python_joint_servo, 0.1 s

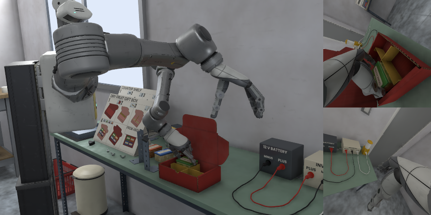R joints -41 105 46 133 70 -67 71, 495 -473 380, 0 0 -100, 94 -34 0, 104, tips 9 -10 133, 25 112 135, 7 113 135, -11 113 131. L joints 91 26 -112 118 -161 62 -107, 497 -5 67, 42 21 -88, -47 88 -1, 53, tips 11 -4 134, 17 -97 135, 7 -48 68, -11 -46 60. Torso joints 784. Base. Camera 61 -1326 613, 24 95 -22, 96 -26 -5
right.servo_j([-0.724, 1.837, 0.801, 2.324, 1.214, -1.176, 1.241])
right.gripper.move(0.104)
right.move_thumb(0.009, -0.010, 0.133)
right.move_index(0.025, 0.112, 0.135)
right.move_middle(0.007, 0.113, 0.135)
right.move_ring(-0.011, 0.113, 0.131)
left.servo_j([1.586, 0.457, -1.956, 2.068, -2.814, 1.090, -1.875])
left.gripper.move(0.053)
left.move_thumb(0.011, -0.004, 0.134)
left.move_index(0.017, -0.097, 0.135)
left.move_middle(0.007, -0.048, 0.068)
left.move_ring(-0.011, -0.046, 0.060)
torso.move(0.784)
base.move(0.000, 0.000, 0.000)

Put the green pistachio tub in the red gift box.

left.gripper.move(0.054)
left.move_thumb(0.011, -0.003, 0.134)
left.move_index(0.017, -0.098, 0.136)
